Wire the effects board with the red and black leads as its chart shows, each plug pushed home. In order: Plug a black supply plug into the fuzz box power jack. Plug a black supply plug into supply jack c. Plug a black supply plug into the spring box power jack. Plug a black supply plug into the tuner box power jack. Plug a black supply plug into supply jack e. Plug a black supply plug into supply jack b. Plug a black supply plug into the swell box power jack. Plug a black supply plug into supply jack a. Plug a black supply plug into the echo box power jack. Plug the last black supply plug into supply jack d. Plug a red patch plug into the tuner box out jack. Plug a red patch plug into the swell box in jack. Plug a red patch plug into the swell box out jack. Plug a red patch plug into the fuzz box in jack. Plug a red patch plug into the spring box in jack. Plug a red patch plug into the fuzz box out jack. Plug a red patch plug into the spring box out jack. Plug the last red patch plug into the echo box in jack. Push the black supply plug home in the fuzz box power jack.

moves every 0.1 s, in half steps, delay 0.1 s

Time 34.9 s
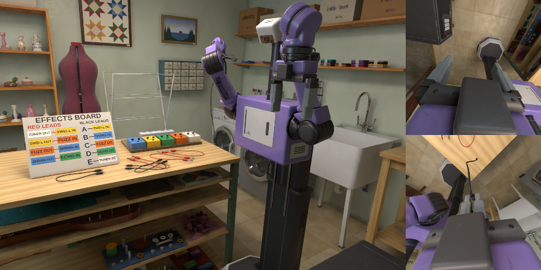C515 R528529645510599499508500600011e512497565 L554528418500600500452500588094e580486497

hold
hold
hold
hold
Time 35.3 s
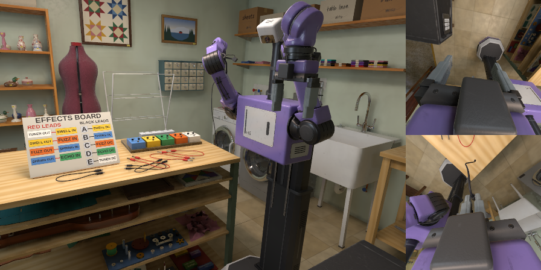C515 R528529645510600499508500600011e512497565 L554528418500600500452500588094e580486497

hold
hold
hold
hold
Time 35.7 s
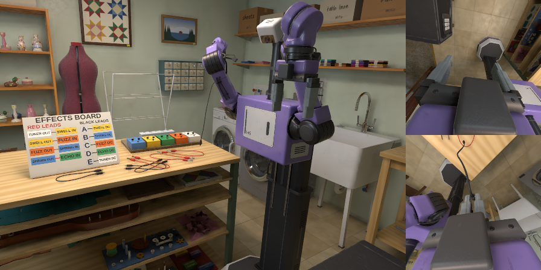C515 R528529645510600499508500600011e512497565 L554528418500600500452500588094e580486497

hold
hold
hold
hold
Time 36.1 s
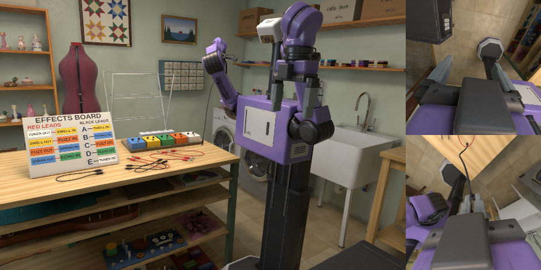C515 R528529645510599499508500600011e512497565 L554528418500600500452500588094e580486497

hold
hold
R508508506
R519518512
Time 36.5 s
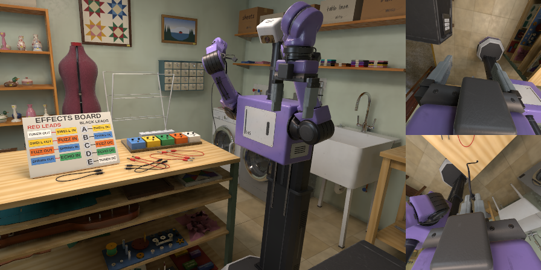C515 R528529645510600499508500600011e512497565 L554528418500600500452500588094e580486497

R538538523
R554554534e492490530
R573572545e491484548
R584584553e494478563
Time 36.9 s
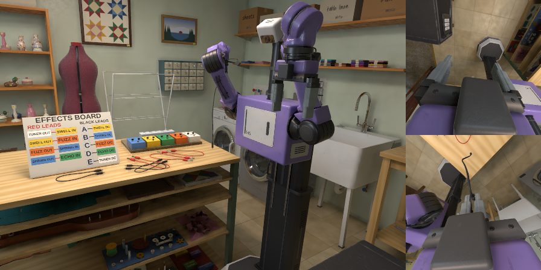C515 R535536649510600499508501600011e511495568 L554528418500600500452500588094e580486497

R592592557e501474576
R592594557e508472584
R574592555503504501500e511476587
R547592551503510503500
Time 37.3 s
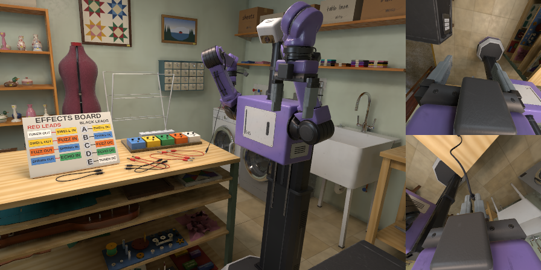C515 R549551659509600498508501600011e511491581 L554528418500600500452500588094e580486497

R499588547505520509500
R451588542505528515500
R401584539507538521500e483508529
R366582536509544525500e476512515
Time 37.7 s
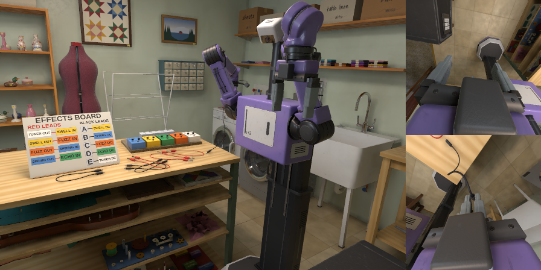C515 R548566667503600499520500598011e512489593 L554528418500600500452500588094e580486497

R349580533511548526500e472516504
R342580532514550527500e475514500
R342580532516552528500e472516499
R342578534516552528500e468520500
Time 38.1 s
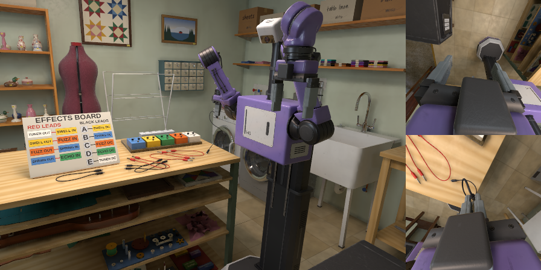C515 R523580672490599506546499589011e508491595 L554528418500600500452500588094e580486497

R343578535518550528500
R343578535519550525500
R344576537523550524500
R348574538524550521500e446546502
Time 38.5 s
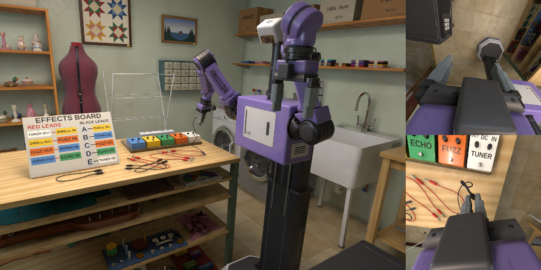C515 R497594678480596521570499571011e502495596 L554528418500600500452500588094e580486497

R362566542524544519500e443552505
R377558547526538519500e444554511
R401542557525526517500e457546523
R422528567525516517500e467540533
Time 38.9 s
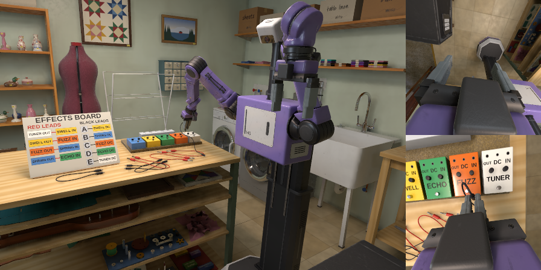C515 R474605685477589539586499551011e492504597 L554528418500600500452500588094e580486497

R439514574524508515500
R451508578524504513500
R458502574523502511500
R463500566521500512500
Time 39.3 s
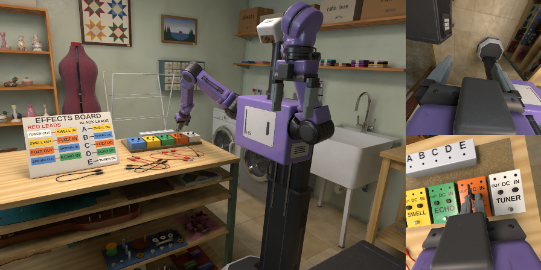C515 R463608697473581552588500547011e487510603 L554528418500600500452500588094e580486497

R473500550516500509500
R481500536511500507500
hold
hold
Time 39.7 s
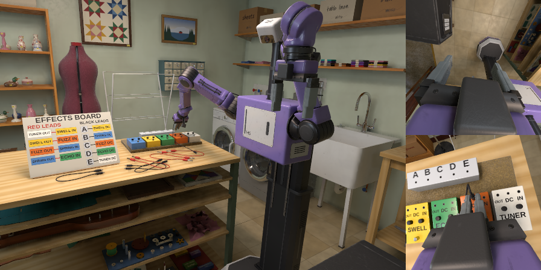C515 R459609705469575558589500547011e483517606 L554528418500600500452500588094e580486497

hold
hold
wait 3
R499508498
R499518498
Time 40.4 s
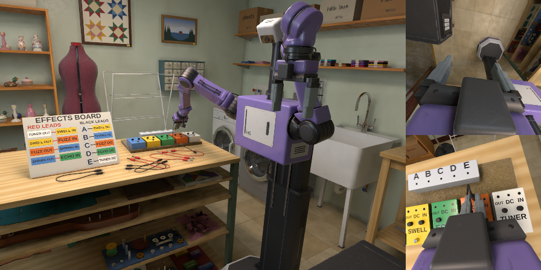C515 R459609706469575559588500547011e483517607 L554528418500600500452500588094e580486497

R499528498
R499532498
R502528499
R502520499
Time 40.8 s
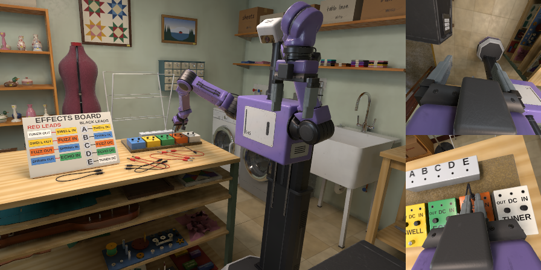C515 R458613706469575559589500547011e481521607 L554528418500600500452500588094e580486497

R502512499
hold
hold
hold
